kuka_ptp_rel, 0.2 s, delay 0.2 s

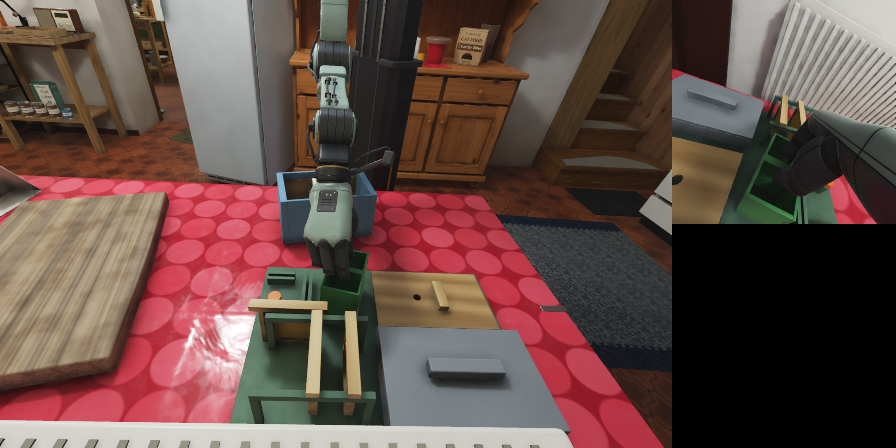R joints -61 16 72 -1 -50 21, 354 564 118, -15 15 -98, 71 70 0, 0, tips 20 44 149, 22 69 150, 8 52 86, -14 48 77. Torso joints 804. Base. Camera 600 904 539, -43 -67 -60, -86 50 5

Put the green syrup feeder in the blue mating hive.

PTP_REL {A1 0.50, A2 -1.01, A3 7.87, A4 0.95, A5 -6.81, A6 -1.52}
SET_middle({middle_x 0.0, middle_y 0.0, middle_z -2.3})
SET_ring({ring_x 0.0, ring_y 0.4, ring_z -1.8})
